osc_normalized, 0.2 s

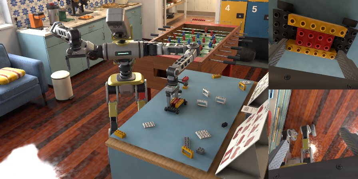R 377 -273 1141, 0 0 -100, 0 -100 0, 110. L 406 311 881, 0 0 -100, 82 -57 0, 102. Base. Camera 1922 65 1743, -89 0 -45, 3 100 -5

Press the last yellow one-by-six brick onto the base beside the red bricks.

[0.000, 0.000, 0.000, 0.000, 0.000, 0.000, -1.00, -0.031, 0.027, 0.193, 0.000, 0.000, 0.000, -0.86, 0.000, 0.000, 0.000]
